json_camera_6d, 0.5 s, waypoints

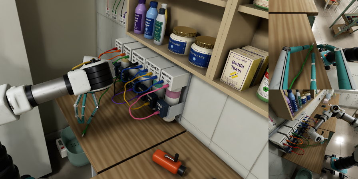R -250 158 1050, -8 99 -10, -99 -7 13, 30, tips 0 -22 200, 19 11 200, -18 11 200. Base. Camera 780, 8 -84 -54
{"arm": {"position": [-0.250, 0.158, 1.050], "rotation": [-0.118, -0.112, -0.987, -0.990, -0.069, 0.126], "gripper": 0.030, "thumb": [0.000, -0.022, 0.200], "index": [0.019, 0.011, 0.200], "middle": [-0.018, 0.011, 0.200]}, "base": [0.000, 0.000, 0.000]}

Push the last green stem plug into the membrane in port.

{"arm": {"position": [-0.242, 0.172, 1.055], "rotation": [-0.138, -0.127, -0.982, -0.987, -0.069, 0.148], "gripper": 0.030, "thumb": [0.000, -0.022, 0.200], "index": [0.018, 0.011, 0.199], "middle": [-0.018, 0.011, 0.199]}, "base": [0.000, 0.000, 0.000]}
